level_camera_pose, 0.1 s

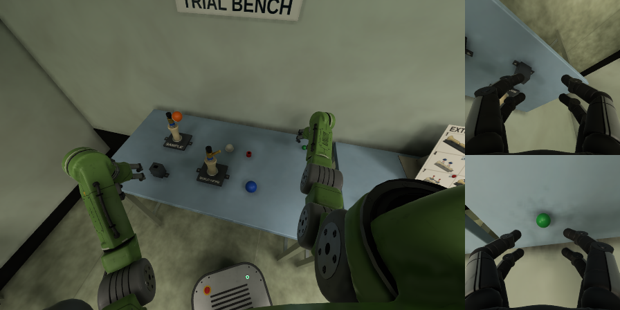R 415 698 646, 19 89 41, -91 0 42, 68, tips 18 -42 146, 18 42 147, -18 41 146, -18 -41 146. L -396 574 336, -18 91 39, -91 0 -42, 59, tips 18 38 147, 18 -37 147, -18 -38 147, -18 38 146. Base. Head -15 52. Camera 1574, 0 79 62, 100 0 0
R604675411519589541409500542068t500500500i500500500m500500500r500500500 L401644334482591539409500458059t500500500i500500500m500500500r500500500 B500500500 E500500

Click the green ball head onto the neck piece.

R604677412519589542409500542068 L401644334483591539409500458059r500499500 E501500
